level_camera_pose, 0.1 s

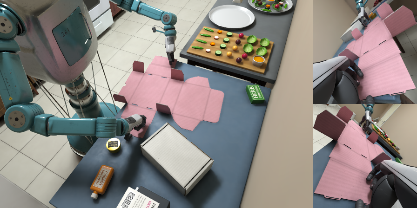R -126 788 481, 6 100 6, 70 -8 71, 33, tips 15 14 109, 16 79 110, 6 44 74. L 35 788 931, 1 100 -9, -9 9 99, 33, tips 15 -14 109, 16 -80 110, 6 -44 74. Base. Camera 790, -4 78 62, 100 5 0
R469697370506600506570492571033t500500500i500500500m500500500 L509697483501600491491509599033t500500500i500500500m500500500 B500500500

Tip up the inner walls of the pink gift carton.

R469694371506600506570492571032t500501500m500500499 L508694482501600491491509599033t500499500
